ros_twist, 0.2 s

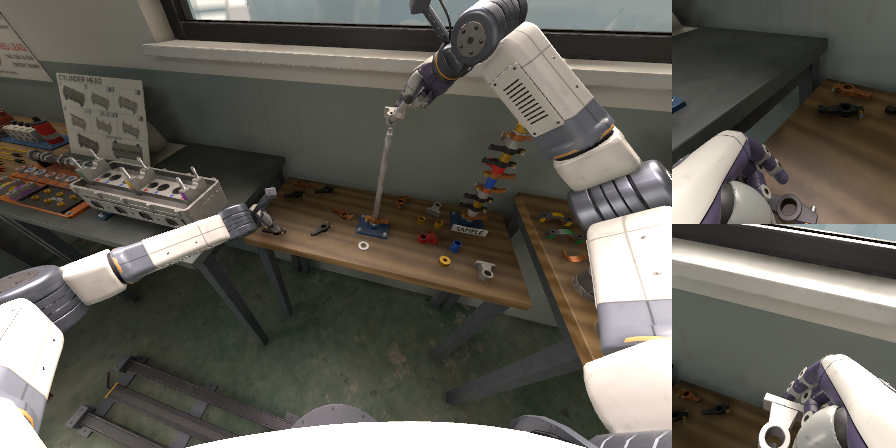R 675 -182 386, 17 47 -87, 94 -34 0, 33, tips 15 14 124, 14 78 125, 6 45 63, -10 42 56, -22 42 51. L 658 163 48, 27 -42 -87, -84 -54 0, 25, tips 15 -19 125, 15 -74 125, 6 -43 74, -10 -40 66, -21 -40 59. Base. Head -4 46. Camera 130 -6 583, 69 -5 -72, -7 -100 0

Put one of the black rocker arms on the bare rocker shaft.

right_twist: {linear: {x: 0.010, y: -0.001, z: -0.065}, angular: {x: -0.01, y: -0.04, z: 0.05}}
right_gripper: {position: 0.018}
right_thumb: {thumb_x: 0.000, thumb_y: 0.000, thumb_z: 0.000}
right_index: {index_x: 0.000, index_y: 0.000, index_z: 0.000}
right_middle: {middle_x: 0.000, middle_y: 0.000, middle_z: 0.000}
right_ring: {ring_x: 0.000, ring_y: 0.000, ring_z: 0.000}
right_little: {little_x: 0.000, little_y: 0.000, little_z: 0.000}
left_twist: {linear: {x: 0.026, y: 0.011, z: -0.075}, angular: {x: 0.00, y: 0.00, z: 0.00}}
left_gripper: {position: 0.025}
left_thumb: {thumb_x: 0.000, thumb_y: 0.000, thumb_z: 0.000}
left_index: {index_x: 0.000, index_y: 0.000, index_z: 0.000}
left_middle: {middle_x: 0.000, middle_y: 0.000, middle_z: 0.000}
left_ring: {ring_x: 0.000, ring_y: 0.000, ring_z: 0.000}
left_little: {little_x: 0.000, little_y: 0.000, little_z: 0.000}
cmd_vel: {linear: {x: 0.000, y: 0.000}, angular: {z: 0.00}}
head: {pan: 0.00, tilt: 0.00}
